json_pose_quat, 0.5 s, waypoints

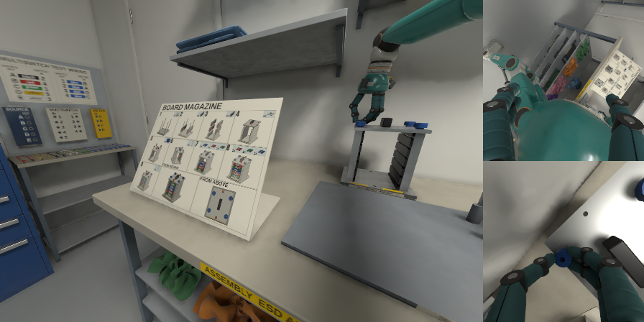R 282 -807 213, 14 -12 -98, -85 50 -18, 17, tips 0 -20 146, 12 14 146, -12 13 145. L 94 363 85, 40 -71 -58, 61 -27 75, 126, tips 0 75 145, 12 -74 147, -12 -74 147. Base. Head -46 16. Camera 173 -67 229, 67 -69 -28, -72 -70 0
{"right": {"position": [0.282, -0.807, 0.213], "rotation": [0.032, -0.492, 0.866, -0.085], "gripper": 0.017, "thumb": [0.000, -0.020, 0.146], "index": [0.012, 0.014, 0.146], "middle": [-0.012, 0.013, 0.145]}, "left": {"position": [0.094, 0.363, 0.085], "rotation": [0.457, 0.797, 0.394, 0.023], "gripper": 0.126, "thumb": [0.000, 0.075, 0.145], "index": [0.012, -0.074, 0.147], "middle": [-0.012, -0.074, 0.147]}, "base": [0.000, 0.000, 0.000], "head": [-0.801, 0.280]}

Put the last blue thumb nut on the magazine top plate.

{"right": {"position": [0.283, -0.807, 0.213], "rotation": [0.021, -0.616, 0.782, -0.089], "gripper": 0.025, "thumb": [0.000, -0.025, 0.147], "index": [0.012, 0.019, 0.146], "middle": [-0.012, 0.018, 0.145]}, "left": {"position": [0.094, 0.362, 0.085]}}
